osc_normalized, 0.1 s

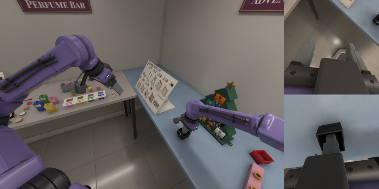R 558 -75 892, 0 0 -100, -70 -71 0, 0. L 439 299 1199, 45 -12 -88, -25 -97 0, 72. Base. Camera 129 33 1469, 72 30 -62, 38 -93 0

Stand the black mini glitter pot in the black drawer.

[0.002, -0.004, 0.031, 0.000, 0.000, 0.000, 1.00, 0.000, 0.000, 0.000, 0.000, 0.000, 0.000, -0.53, 0.000, 0.000, 0.000]
